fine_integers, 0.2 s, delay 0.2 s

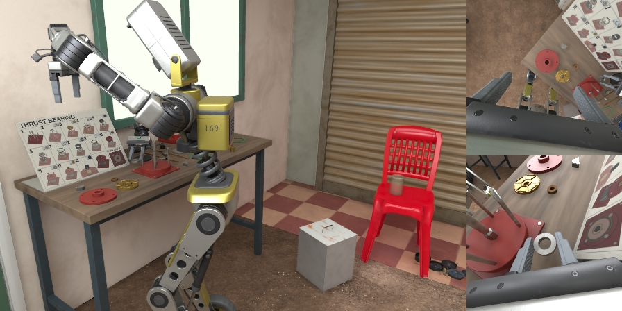R 376 -329 42, -5 81 -59, 100 7 0, 38. L 446 58 394, 0 0 -100, 0 -100 0, 110. Base. Camera -274 1267 591, 11 -95 -31, -99 -11 0
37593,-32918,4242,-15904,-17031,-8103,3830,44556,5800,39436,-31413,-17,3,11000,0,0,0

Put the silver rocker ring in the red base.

35937,-32374,13925,-16795,-16431,-8521,2659,44530,5814,39447,-31413,-15,-4,11000,-14,2,0
